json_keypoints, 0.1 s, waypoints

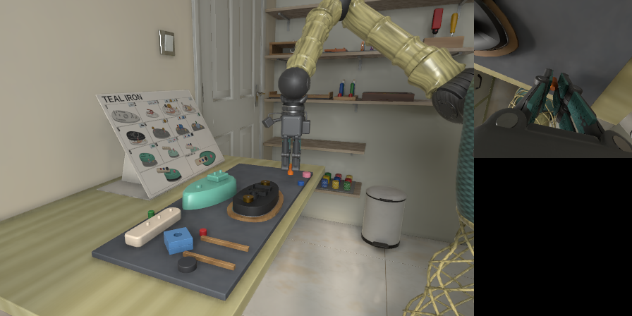R 576 -241 67, 0 -1 -100, -37 -93 1, 13. Camera 830 581 306, -11 -96 -25, -99 12 0
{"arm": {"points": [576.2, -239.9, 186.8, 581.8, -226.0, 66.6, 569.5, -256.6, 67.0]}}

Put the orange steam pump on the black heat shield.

{"arm": {"points": [604.6, -203.8, 199.5, 606.2, -189.8, 79.4, 602.2, -218.5, 79.5]}}
